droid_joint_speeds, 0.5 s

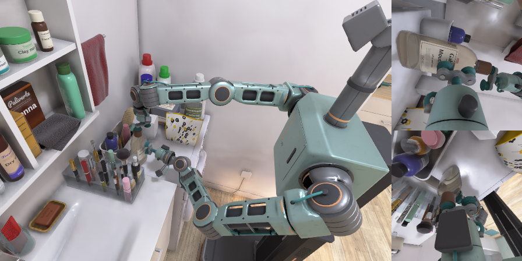R joints 97 -16 21 22 55 -66 2, 708 -93 1056, 1 -1 -100, -59 -81 0, 0. L joints 47 3 89 66 -52 33 -45, 678 -60 975, 98 -21 0, 0 0 100, 40. Torso joints 792. Camera 386 598 1736, 9 -75 -66, -97 -23 13

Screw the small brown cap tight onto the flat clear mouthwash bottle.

[0.00, -0.04, 0.06, -0.01, 0.10, 0.01, 1.32, 1.00, 0.00, 0.00, 0.01, 0.00, 0.01, -0.01, 0.00, 0.00, -0.001]
